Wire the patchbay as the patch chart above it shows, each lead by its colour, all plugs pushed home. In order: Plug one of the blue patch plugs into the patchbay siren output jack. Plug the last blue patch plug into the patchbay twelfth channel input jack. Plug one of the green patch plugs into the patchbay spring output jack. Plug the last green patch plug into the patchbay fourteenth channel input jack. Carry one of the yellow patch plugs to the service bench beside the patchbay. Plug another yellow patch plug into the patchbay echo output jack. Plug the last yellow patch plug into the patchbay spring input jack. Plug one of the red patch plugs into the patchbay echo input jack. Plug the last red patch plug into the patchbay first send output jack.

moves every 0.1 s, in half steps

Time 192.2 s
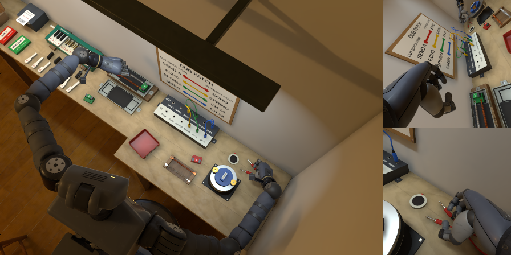C569 R579895344463592514536500593013t518527607i518566608m507543574r490540566l479539560e541848252 L423849448534591525409526532012t517472606i517433608m507457574r490460566l479461559e343800382

R500518498
R499538496 L500500500
R497550493
R497550493
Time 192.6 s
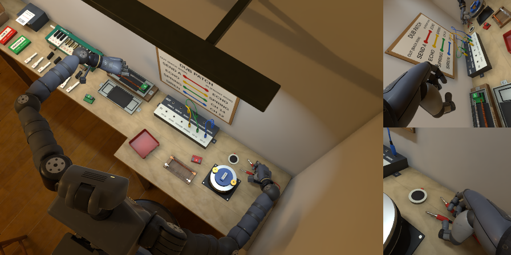C569 R578903343463592514536500593013t518527607i518566608m507543574r490540566l479539560e539849253 L423849448534591525409526532012t517472606i517433608m507457574r490460566l479461559e343800382

R497544495
R499532496
R497520493 L500500500
R498514491
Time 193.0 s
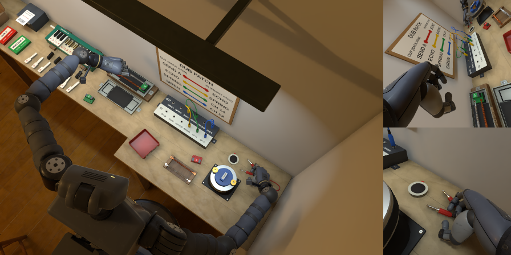C569 R578910342463592514536500593013t518527607i518566608m507543574r490540566l479539560e537851254 L423849448534591525409526532012t517472606i517433608m507457574r490460566l479461559e343800382

R496510489
R496510489
R498510491
R497508493
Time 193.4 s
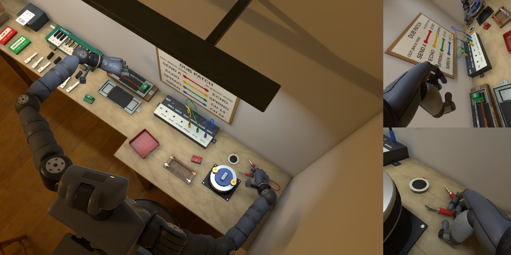C569 R577911340463592514536500593013t518527606i518566608m507543574r490540566l479539560e536852253 L423849448534591525409526532012t517472606i517433608m507457574r490460566l479461559e343800382

hold
hold
hold
Rt499504500i500495500
hold
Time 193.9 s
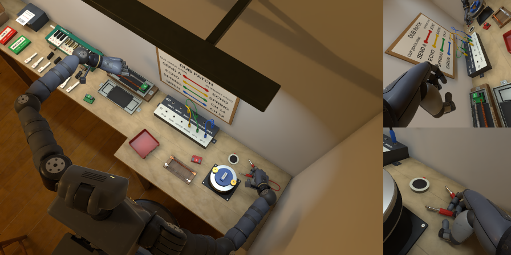C569 R577911340463592514536500593010t518529606i518564608m507543574r490540566l479539560e536852252 L423849448534591525409526532012t517472606i517433608m507457574r490460566l479461559e343800382

Rt500504500
Ri501495500
Rt500502500
Rt500502500i501495500
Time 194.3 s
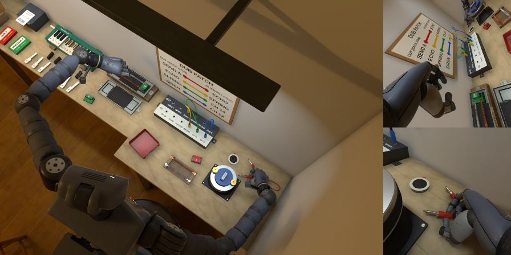C569 R577911340463592514536500593004t518532606i519559608m507543574r490540566l479539560e536852252 L423849448534591525409526532012t517472606i517433608m507457574r490460566l479461559e343800382

Rt499503500i500496500
Rt500501499i500498499
Rt500508497i501492496m500500498r500500498l500501498
Rt501514493i502487492m500500497r500500497l501500497
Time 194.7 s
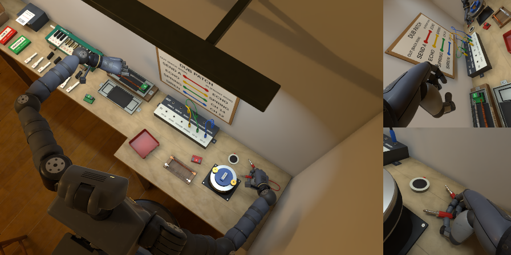C569 R577912340463592514536500593001t518534605i519557607m507543573r490540565l479539558e536852252 L423849448534591525409526532012t517472606i517433608m507457574r490460566l479461559e343800382

Rt502516492i503486491m500500497l501500497
Ri501486491m500500497r500500497l501500497
Ri498487493m500500497r500500497
Ri501486492m500500497r500500497l500500498
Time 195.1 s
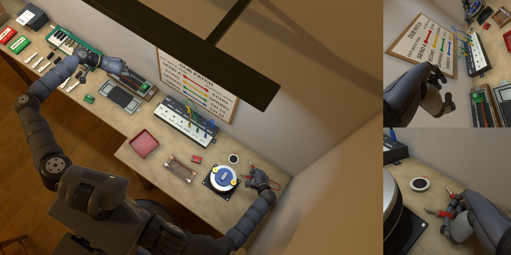C569 R577912339463592514536500593000t518535605i519556607m507544569r491540561l479539555e536852252 L423849448534591525409526532012t517472606i517433608m507457574r490460566l479461559e343800382

Rt501515492m500500497r500500497l500500498
hold
Rm500500497r500501497l500501498
hold
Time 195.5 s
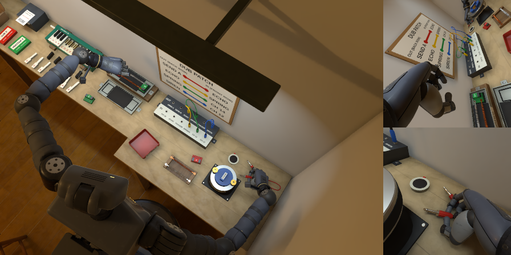C569 R577912339463592514536500593000t518535605i520556607m507544566r491541558l479540553e536852252 L423849448534591525409526532012t517472606i517433608m507457574r490460566l479461559e343800382

hold
Rm500501498r499501499l500501499
hold
hold
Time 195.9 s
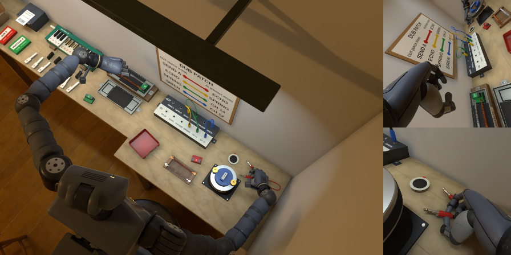C569 R577912339463592514536500593000t518535605i520556607m507545563r490542557l478541551e536852252 L423849448534591525409526532012t517472606i517433608m507457574r490460566l479461559e343800382

Rm500501499r500501499l500501499
R500500500
R500494500
R500484500i502486492r500501499
R502466502t501510495i500490495
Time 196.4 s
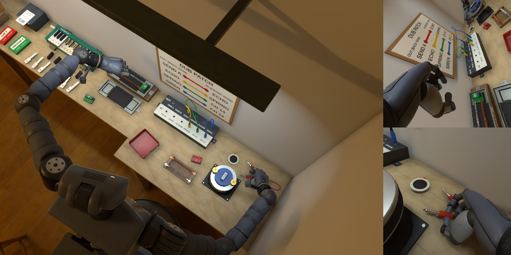C569 R577910339463592514536500593001t517535605i519556607m507545563r490542556l478542551e537852252 L423849448534591525409526532012t517472606i517433608m507457574r490460566l479461559e343800382

R500448508502496498500t501507497i501493497
R501428515502492498500
R502412521504490499500t501507497
R503402527507488497500
